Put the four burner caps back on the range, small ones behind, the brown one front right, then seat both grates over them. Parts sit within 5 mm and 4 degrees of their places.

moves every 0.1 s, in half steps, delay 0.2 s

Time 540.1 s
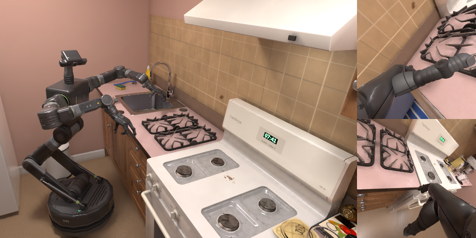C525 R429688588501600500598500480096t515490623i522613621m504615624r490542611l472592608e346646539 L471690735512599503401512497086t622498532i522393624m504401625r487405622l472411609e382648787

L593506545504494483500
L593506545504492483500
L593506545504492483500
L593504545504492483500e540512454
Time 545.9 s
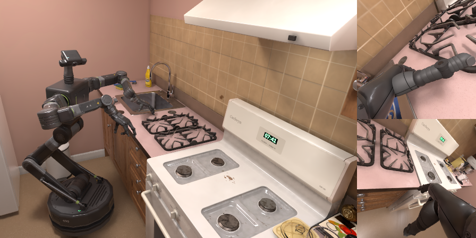C525 R429688588500600500598500480096t515490623i522613621m504615624r490542611l472592608e346646539 L446713716515599499402515484085t622498532i522394624m504401625r487405622l472411609e384659786

L454498474
L452498474
L452498474
L454498474
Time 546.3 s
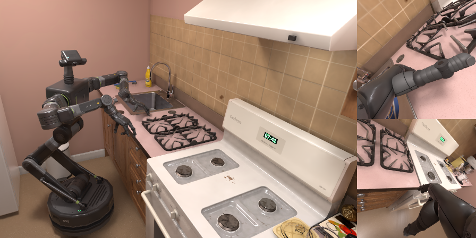C525 R429688588501600500598500480096t515490623i522613621m504615624r490542611l472592608e346646539 L436713711514599499402514484085t622498532i522394624m504401625r487405622l472411609e386658784

L454498474
L452498476
L452498474e524496472
L454498474e526496472
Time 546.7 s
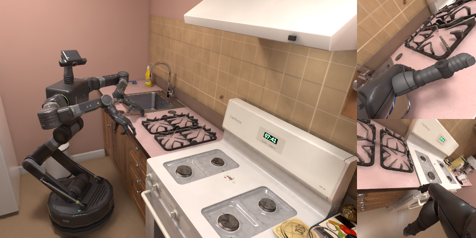C525 R429688588501600500598500480096t515490623i522613621m504615624r490542611l472592608e346646539 L427713706514599499402514484085t622498532i522394624m504401625r487405622l472411609e390659781

L456498476e526498468
L467500482
L482500490500500502500
hold
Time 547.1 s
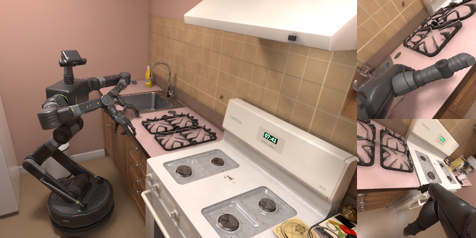C525 R429688588501600500598500480096t515490623i522613621m504615624r490542611l472592608e346646539 L417713700514599499402514484085t622498532i522394624m504401625r487405622l472411609e395659775

hold
hold
hold
L507488505
L513476508i500498499
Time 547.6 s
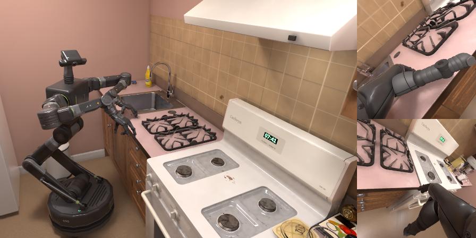C525 R429688588501600500598500480096t515490623i522613621m504615624r490542611l472592608e346646539 L415713699513599499402513484085t622498532i522394624m504401625r487405622l472411609e396659773

L516458512
L516446512
L518434512i500496499
L518426514e482462513
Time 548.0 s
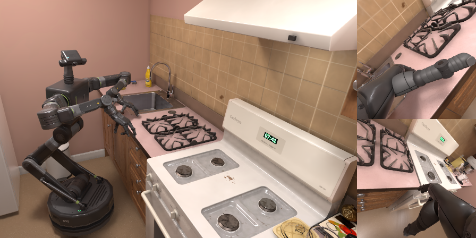C525 R429688588501600500598500480096t515490623i522613621m504615624r490542611l472592608e346646539 L417710700513599499402513484085t622498532i522394624m504401625r487405622l472411609e394656775

L518424514i500498499e482462513
L518428512i500503501e484464512
L513444508i500505501
L507460507i500505501
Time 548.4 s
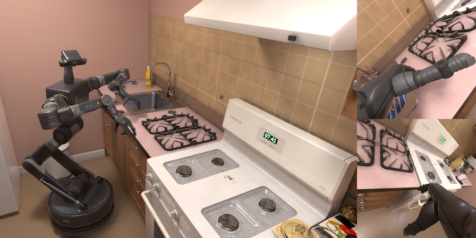C525 R429688588501600500598500480096t515490623i522613621m504615624r490542611l472592608e346646539 L422695703513599499402513484086t622498532i522392623m504401625r487405622l472412609e391649779

L503478504i500504501
L500492502i500506501
hold
Li500504500
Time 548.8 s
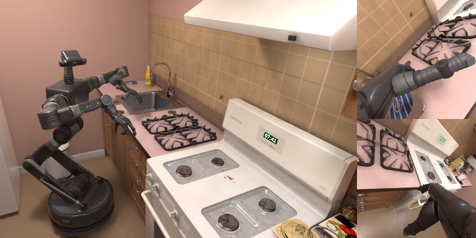C525 R429688588501600500598500480096t515490623i522613621m504615624r490542611l472592608e346646539 L424686704513599499402513484083t622498532i521398625m504401625r487405622l472412609e389645780

Li500503500
L509500507500498498500
L529502516500496498500
L553504529499494496500
L574508538499492494500
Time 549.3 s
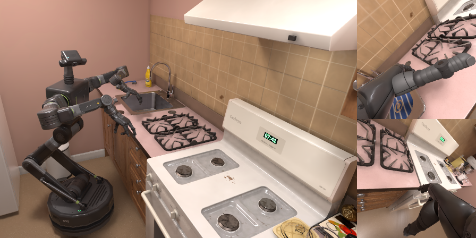C525 R429688588501600500598500480096t515490623i522613621m504615624r490542611l472592608e346646539 L425686704514599499402513484080t622498532i521405625m504401625r487405622l472412609e389645780

L587508544499490492500
L592508548499490492500e490512514
L594508549499490490500e493506507
L594506547499490490500e500512502
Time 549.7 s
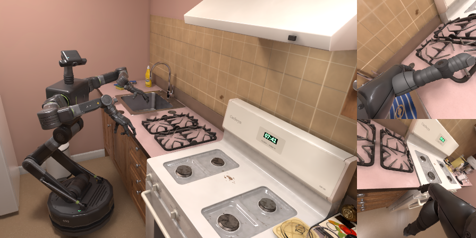C525 R429688588501600500598500480096t515490623i522613621m504615624r490542611l472592608e346646539 L439688711517599499404516478080t622498532i521405625m504401625r487405622l472412609e387649783

L594506547499490490500e504514499
L591508546499490492500e511514492
L594506547499490490500e512506488
L594508547499490490500
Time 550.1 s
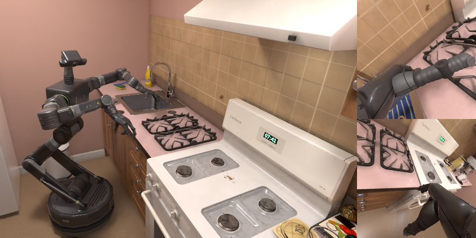C525 R429688588500600500598500480096t515490623i522613621m504615624r490542611l472592608e346646539 L460690721522598500407521471080t622498532i521405625m504401625r487405622l472412609e387651783

L594506547501490490500
L593510545501490490500
L589512542499490490500
L576524536499492492500
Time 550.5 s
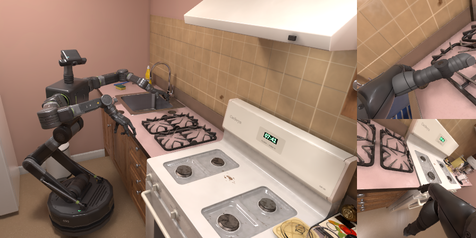C525 R429688588501600500598500480096t515490623i522613621m504615624r490542611l472592608e346645539 L480692731527596501410526465080t622498532i521405625m504401625r487405622l472412609e390653780

L552532525499494494500
L522536511
L504526501e505508495
L498512498
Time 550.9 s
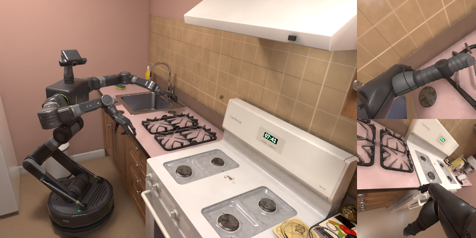C525 R429688588500600500598500480096t515490623i522613621m504615624r490542611l472592608e346645539 L496697738531595502413529459080t622498532i521405625m504401625r487405622l472412609e395657775

hold
hold
hold
L500516500500498498500
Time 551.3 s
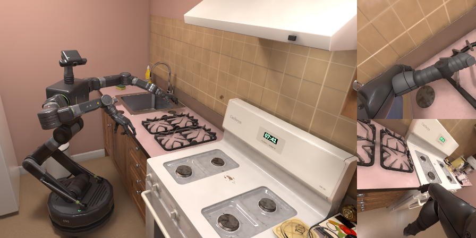C525 R429688588501600500598500480096t515490623i522613621m504615624r490542611l472592608e346646539 L497701738532595502414530459080t622498532i521405625m504401625r487405622l472412609e395658774

L502532500
L504544497498496498500
L504542497498496498500
L503538495498496498500
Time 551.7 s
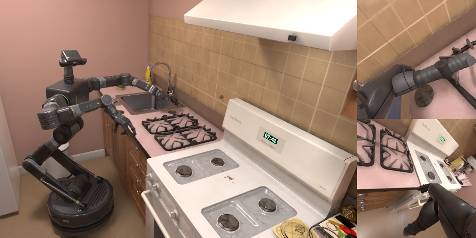C525 R429688588501600500598500480096t515490623i522613621m504615624r490542611l472592608e346646539 L497704738533595502414531458080t622498532i521405625m504401625r487405622l472412609e396660774

L502530498
L500522500500498498500
L498516502
L498514500e502500498
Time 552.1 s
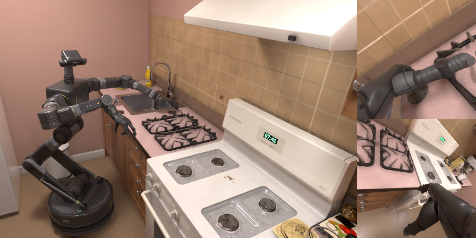C525 R429688588501600500598500480096t515490623i522613621m504615624r490542611l472592608e346646539 L498712738533594502416531456080t622498532i521405625m504401625r487405622l472412609e397664772

L498512500
L500506500
hold
L498500500
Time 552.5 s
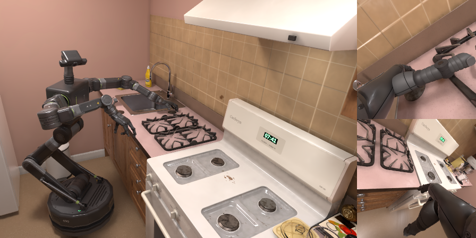C525 R429688588501600500598500480096t515490623i522613621m504615624r490542611l472592608e346646539 L498716738534594502416531455080t622498532i521405625m504401625r487405622l472412609e397665772

Lm501501500
L498500500
L494500499m501502501
L489500493498500502500
L478498487m500504501
L465498481497500505500m499507501
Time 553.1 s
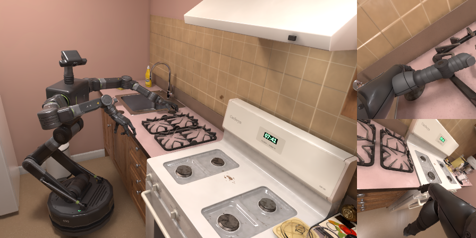C525 R429688588501600500598500480096t515490623i522613621m504615624r490542611l472592608e346646539 L498716738534594503416532455080t622498532i521405625m505400625r487405622l472412609e397665772

L456498478m498508500
L452498476497500505500m498509500
L452500474497500506500m499508499
L452500474497500506500
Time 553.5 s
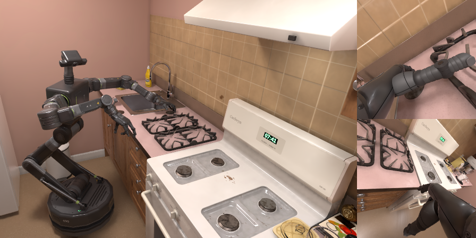C525 R429688588501600500598500480096t515490623i522613621m504615624r490542611l472592608e346646539 L492716734533595501416530455080t622498532i521405625m504401626r487405622l472412609e396665774

L452500474497500506500m501505500e493492509
L452500474497500506500m502502501
L450500475497500506500m502500501
L450500475497500506500m502499502
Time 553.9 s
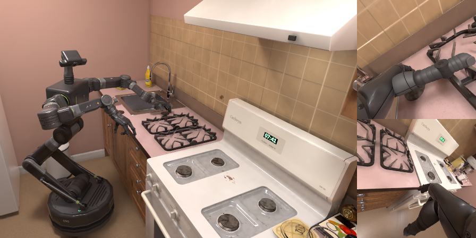C525 R429688588501600500598500480096t515490623i522613621m504615624r490542611l472592608e346646539 L483715729530595500415527454078t622498532i521405625m503404625r487405622l472412609e394664776

L452500474497500506500m500499501
L452498474497500506500m499500501
L452498474497500506500m497503500
L452498476m496506499
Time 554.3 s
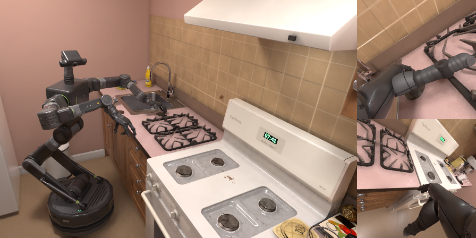C525 R429688588501600500598500480096t515490623i522613621m504615624r490542611l472592608e346646539 L473715724527596498414523454081t622498532i521405625m506399626r487405622l472412609e393664778

L452498476497500505500e498494502
L452498476497500506500m498506499e502492498
L452498474497500506500m501506499e502494498
L454500474497500506500m504505500
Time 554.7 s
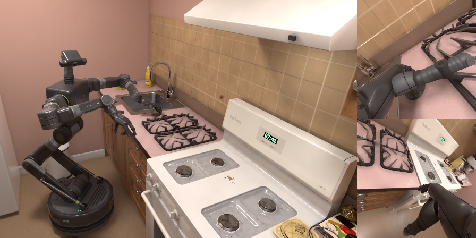C525 R429688588501600500598500480096t515490623i522613621m504615624r490542611l472592608e346646539 L463715718525597497414521454080t622498532i521405625m502401625r487405622l472412609e392663778

L454498474497500506500m506504501
L452498474m506501502
L452498474497500505500m503502502
L452500474m499501502
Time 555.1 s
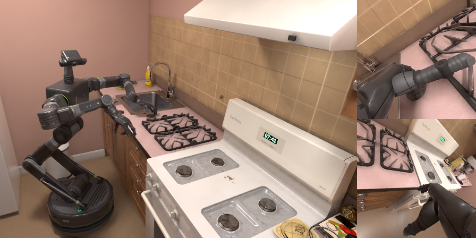C525 R429688588500600500598500480096t515490623i522613621m504615624r490542611l472592608e346646539 L454714713521598495413517453079t622498532i521405625m505403624r487405622l472412609e393663777

L452500474i499501500m494501502
L452502474m493502501
L452502474m494505499e514498482
L450502473m495506499
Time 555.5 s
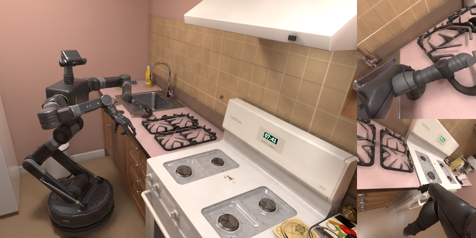C525 R429688588500600500598500480096t515490623i522613621m504615624r490542611l472592608e346646539 L444714708520598494413515453081t622498532i521405625m506399626r487405622l472412609e394663776

L450502475i501500500m498506499
L452502474m502506499
L452502474m506506499
L452500472m506506500
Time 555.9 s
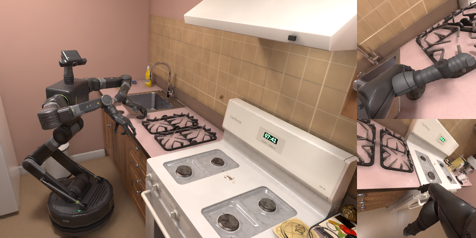C525 R429688588501600500598500480096t515490623i522613621m504615624r490542611l472592608e346646539 L435714703520598494413515453080t622498532i521405625m500401625r487405622l472412609e397664772

L452500474i499500500m506504501e520496469
L452500474m504501502e522484467
L452500474m501500502e523478462
L452500474m496499502e524474456
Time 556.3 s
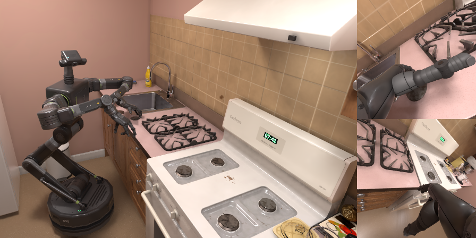C525 R429688588501600500598500480096t515490623i522613621m504615624r490542611l472592608e346646539 L425714697520598494413515453078t622498532i521405625m507404624r487405622l472412609e401665766

L452500474m493500501e524474452
L452502474m493502500e523474448
L458502478m494506499e519476451
L468502484e513484460
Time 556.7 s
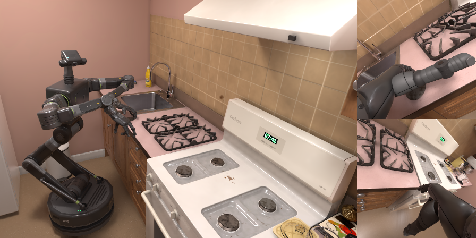C525 R429688588500600500598500480096t515490623i522613621m504615624r490542611l472592608e346646539 L415714692520598494413515453081t622498532i521405625m505399626r487405622l472412609e406659757

L474500487i501501500m500508499e510484468
L479498491m504509500e507482475
L487488496m506509500e502472486
L500470502498500502500m506507501e492452501
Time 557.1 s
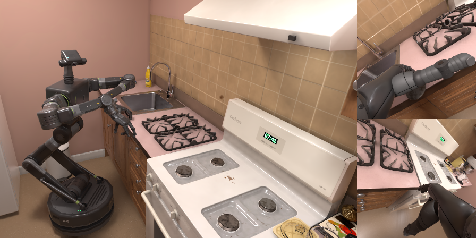C525 R429688588501600500598500480096t515490623i522613621m504615624r490542611l472592608e346646539 L408714688520598495413515453080t622498532i521405625m500401625r487405622l472412609e409655748

L507448505m503498501e483422508
L505426505i499499500m500494500e471390512
L498412502m498493500e457370508
L498406502m498496500e441368510
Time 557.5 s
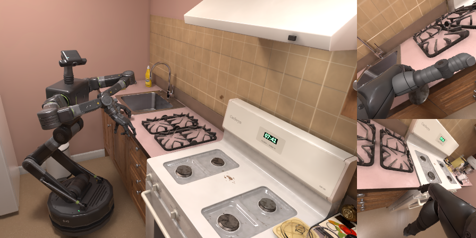C525 R429688588501600500598500480096t515490623i522613621m504615624r490542611l472592608e346646539 L407710688519598494413514453075t622498532i522406625m506409625r487405622l472412609e408645747

L498418502e443400514
L498436502e458440516
L498460502
L500482502
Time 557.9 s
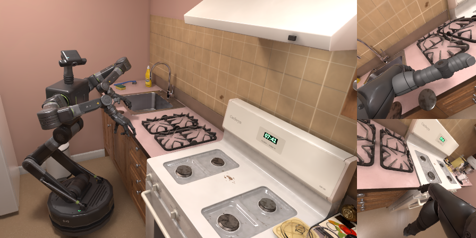C525 R428688588501600501598500480096t515490623i522613621m504615624r490542611l472592608e346646539 L408691688519598494413514453079t622498532i521405625m505402626r487405622l472412609e397620749

hold
hold
hold
hold
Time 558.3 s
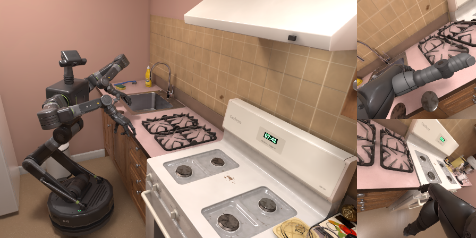C525 R429688588501600500598500480096t515490623i522613621m504615624r490542611l472592608e346646539 L408685688519598494413514453079t622498532i521405625m504402626r487405622l472412609e394617751

hold
L499500504
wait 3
B499500503
B496499512
B491498525
B486498537
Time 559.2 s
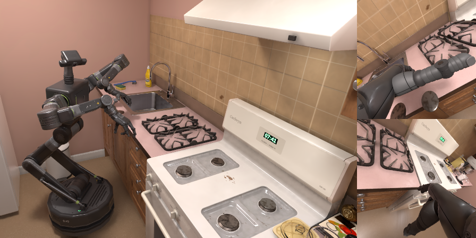C525 R429688588501600500598500480096t515490623i522613621m504615624r490542611l472592608e346646539 L408686688519598494413514453079t622498532i521405625m504402626r487405622l472412609e394617751

B483497549
B480496558
B477495566
B474494572
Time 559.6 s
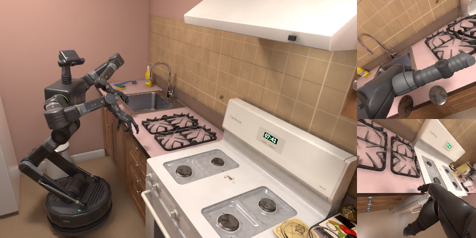C525 R431688600501600501600500490096t515490623i522613621m504615624r490542611l472592608e354646542 L400686698519598496418514444079t622498532i521405625m504402626r487405622l472412609e379617758

B474494574
B473494575
B474494574
B475495570
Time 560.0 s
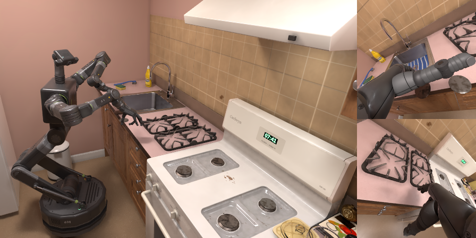C525 R432688625500600501599500511096t515490623i522613621m504615624r490542611l472592608e370646552 L381686713520598500432514428079t622498532i521405625m504402626r487405622l472412609e349617768

B478496563
B481496555
B485496545
B488498533
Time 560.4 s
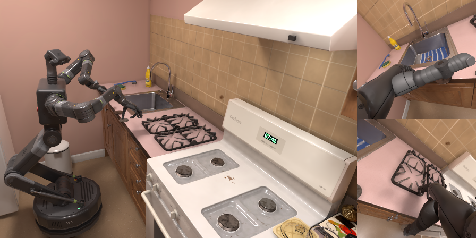C525 R428688649500600501595500532096t515490623i522613621m504615624r490542611l472592608e382646565 L359686725519598504449514415079t622498532i521405625m504402626r487405622l472412609e316617772

B493499520
hold
hold
hold
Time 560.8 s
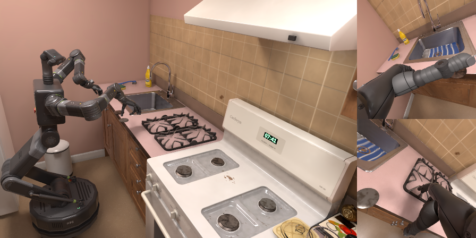C525 R424688661500600501591499542096t515490623i522613621m504615624r490542611l472592608e388646572 L348686728519598506458514410079t622498532i521405625m504402626r487405622l472412609e300617771

hold
hold
R494496503t500502501i499495503m500495501r499503502l500502499 L497498505t500501503i500501500l500495499
R487496520t500509501i499484504m500485501r498542511 L505498523500504502500t488511536i500503500m500504500r500502500l500494498
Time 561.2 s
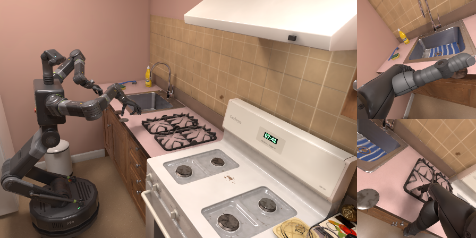C525 R425688661500600501591500542096t515490623i522613621m504615624r490542611l472592608e388646572 L349686729519598506458514410079t622498532i521405625m504402626r487405622l472412609e300617771

R476498544t500508501i499482504m500481501r498550510 L517498546499510504500t466516563
R461498570498498502500i499490501m500486500 L528498573499514506500t437512572m500505500
R451496586498496502500t500504500i500495500m500496500 L535498592499518506500t415495555
R449496594t500501500i500499500e526472587 L538498602499520508500t426487529e424540547
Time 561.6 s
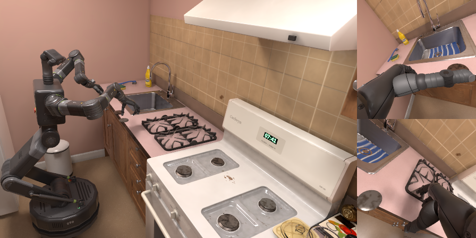C525 R423688665500600501591499542087t515497625i521598625m504601625r487577622l472592608e390645576 L350686733517598506455513412088t610509569i521407625m504405626r487406622l472406607e296619775

R449496594498498502500t500507501i500496501m500498500r500501500e523470594 L538496602499520508500t456488509e432536536
R446496592498498502500t500501500i500498500m500498500e518474598 L540494601499522508500t484495501e443534528
R446496592498496502500t500503500i500498500m500499500e512480601 L540496601499522508500t496497500e455532523
R447498594t501510500i500494500m500498500e506482602 L540496601499520508500i500502500m500501499e470528516
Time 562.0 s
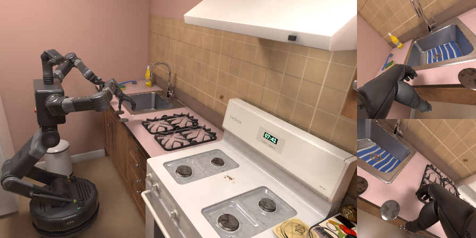C525 R413688684499600499590502544079t515501625i521594626m504596625r487593621l473592608e396640593 L358686753511599503443509418080t519502625i521408625m504408626r487407622l472406607e281627784

R447498594500498502500t500499500i500499500m500499500e500486603 L540496599499520508500t500494501i500504501m500502500e483522510
R446496592500498502500i500502500m500498500e494488602 L540496595501520506500t500499500i501500500m499500500e493518507
R448498592500496502500t500494499e488492601 L536496586501518506500i500498500l501502501e505512503
R452502588l500502499e483496595 L527496565501514504500m500499500
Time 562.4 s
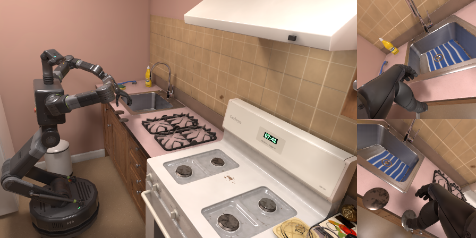C525 R402688704497600498589503546069t515508625i521588626m504593625r487593621l472592608e397636615 L367685774504600500431503428075t515499625i521410625m505409625r487407622l472406607e275633788

R454512577500498502500e482506587 L520494542500510502500i500499500l500501501
R469532551e488514560 L511496519l499499500
R485548522500498500500
R496552503
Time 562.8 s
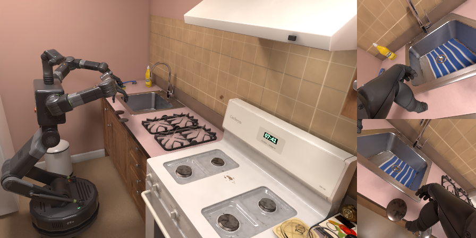C525 R392689723496600497588505547076t515502624i521592626m504592625r487593621l473591608e394635635 L373685789500600500423500436076t515499625i521408625m504408625r487407622l473407608e276635789

R500540498 Ll500499500
R499522496 L500496498500500500500
R498506498
hold
